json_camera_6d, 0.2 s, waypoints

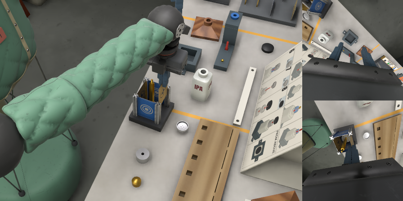R 34 -52 1203, 0 63 78, 91 32 -26, 0. L 74 -282 1287, 0 62 78, -14 -77 62, 56. Camera 1873, 0 -62 -78
{"right": {"position": [0.034, -0.052, 1.203], "rotation": [0.415, -0.710, 0.570, 0.910, 0.323, -0.260], "gripper": 0.000}, "left": {"position": [0.074, -0.282, 1.287], "rotation": [-0.990, 0.109, -0.085, -0.138, -0.774, 0.618], "gripper": 0.056}}

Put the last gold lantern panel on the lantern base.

{"right": {"position": [0.035, -0.031, 1.230], "rotation": [0.414, -0.712, 0.567, 0.910, 0.323, -0.259], "gripper": 0.000}, "left": {"position": [0.075, -0.282, 1.288], "rotation": [-0.990, 0.109, -0.085, -0.138, -0.774, 0.618], "gripper": 0.056}}
